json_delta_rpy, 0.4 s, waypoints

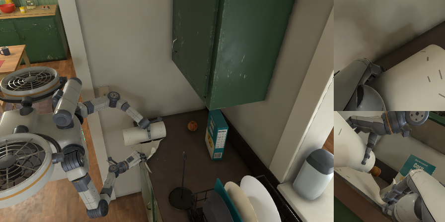R 414 44 931, 67 33 -67, 62 24 74, 0, tips 13 42 124, 22 53 127, 6 52 129, -13 48 122, -27 49 109. L 499 240 977, 17 11 -98, 1 -99 -11, 94, tips 10 16 121, 20 -93 128, 3 -92 126, -12 -93 122, -28 -100 105. Camera 249 -1013 2107, 23 76 -60, 96 -29 1

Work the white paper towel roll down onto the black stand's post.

{"right": {"position": {"x": -16.2, "y": 23.5, "z": 2.9}, "rotation": {"roll": 0.9, "pitch": 0.4, "yaw": 2.5}, "thumb": {"thumb_x": 5.9, "thumb_y": 33.4, "thumb_z": -17.1}, "index": {"index_x": -3.5, "index_y": -23.3, "index_z": -10.9}, "middle": {"middle_x": -1.7, "middle_y": -14.6, "middle_z": -8.3}, "ring": {"ring_x": 0.4, "ring_y": -0.7, "ring_z": -0.2}}, "left": {"position": {"x": 0.2, "y": 17.8, "z": 0.6}, "rotation": {"roll": 1.6, "pitch": -0.3, "yaw": 1.0}, "grip": 0.82, "thumb": {"thumb_x": 5.7, "thumb_y": -36.1, "thumb_z": 5.0}, "index": {"index_x": 0.3, "index_y": 8.9, "index_z": 1.6}, "middle": {"middle_x": 0.8, "middle_y": 7.1, "middle_z": -0.8}, "ring": {"ring_x": 0.2, "ring_y": 1.8, "ring_z": 0.1}, "little": {"little_x": 0.0, "little_y": 0.0, "little_z": 0.4}}}
